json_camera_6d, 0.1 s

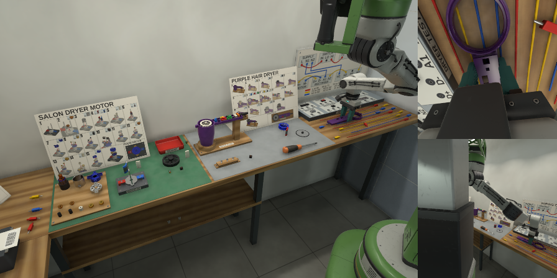R 798 -126 1562, 3 83 55, 40 50 -77, 40. Base. Camera 793, -3 -83 -55
{"arm": {"position": [0.798, -0.126, 1.562], "rotation": [0.917, -0.242, 0.316, 0.397, 0.497, -0.771], "gripper": 0.040}, "base": [0.000, 0.000, 0.000]}

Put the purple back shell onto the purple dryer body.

{"arm": {"position": [0.796, -0.139, 1.553], "rotation": [0.899, -0.263, 0.350, 0.437, 0.486, -0.757], "gripper": 0.030}, "base": [0.000, 0.000, 0.000]}
